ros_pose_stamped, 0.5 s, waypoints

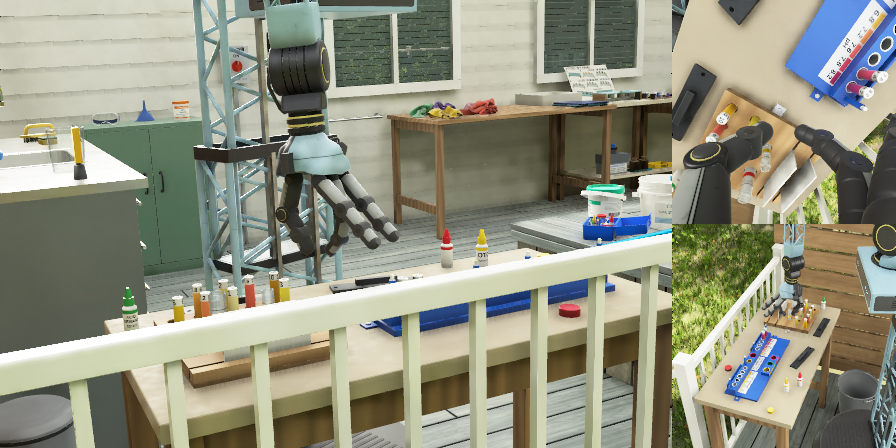R 443 -329 136, 7 1 -100, 98 20 7, 25, tips 0 -25 176, 30 122 160, 0 23 178, -30 124 157. Camera 1372 -1140 432, -72 66 -21, 68 73 -5
pose: {position: {x: 0.4426, y: -0.3293, z: 0.1365}, orientation: {x: 0.632, y: 0.774, z: 0.027, w: 0.022}}
gripper: {position: 0.0248}
thumb: {thumb_x: 0.0000, thumb_y: -0.0253, thumb_z: 0.1760}
index: {index_x: 0.0303, index_y: 0.1216, index_z: 0.1598}
middle: {middle_x: 0.0000, middle_y: 0.0229, middle_z: 0.1779}
ring: {ring_x: -0.0303, ring_y: 0.1245, ring_z: 0.1572}

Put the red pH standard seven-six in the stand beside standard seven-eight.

pose: {position: {x: 0.3450, y: -0.3988, z: 0.1095}, orientation: {x: 0.633, y: 0.774, z: 0.027, w: 0.019}}
gripper: {position: 0.0250}
thumb: {thumb_x: 0.0000, thumb_y: -0.0258, thumb_z: 0.1759}
index: {index_x: 0.0303, index_y: 0.1253, index_z: 0.1563}
middle: {middle_x: 0.0000, middle_y: 0.0227, middle_z: 0.1779}
ring: {ring_x: -0.0303, ring_y: 0.1245, ring_z: 0.1576}
